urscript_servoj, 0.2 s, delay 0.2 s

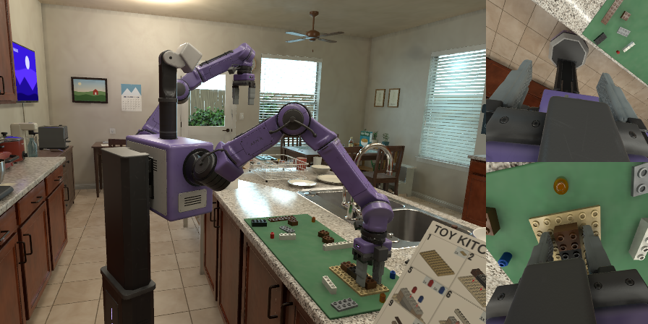R joints 147 38 -45 92 14 -46 68, 335 -641 36, 0 0 -100, -92 40 0, 44. L joints 154 -3 33 39 55 -157 94, 481 94 526, 0 0 -100, 0 -100 0, 94. Torso joints 811. Base. Camera -520 -1046 523, 65 74 -18, 75 -66 3
servoj([2.5648, 0.6573, -0.7857, 1.6007, 0.2500, -0.8059, 1.1808]) # right
rq_move(135) # right
servoj([2.6872, -0.0551, 0.5812, 0.6881, 0.9663, -2.7476, 1.6418]) # left
rq_move(0) # left
set_torso([0.811])
set_base([0.000, 0.000, 0.0000])

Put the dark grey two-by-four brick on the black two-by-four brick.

servoj([2.5912, 0.5974, -0.7618, 1.6068, 0.2495, -0.8649, 1.1831]) # right
servoj([2.6876, -0.0535, 0.5813, 0.6901, 0.9628, -2.7443, 1.6383]) # left
